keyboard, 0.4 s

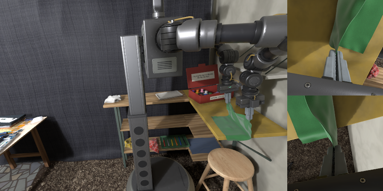R 513 422 677, 14 99 0, 99 -14 0, 2. L 513 422 883, 13 99 0, -99 13 -1, 2. Base. Camera 548, -3 36 93, 100 8 0

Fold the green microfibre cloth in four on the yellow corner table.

R> f1 x1 L> x2
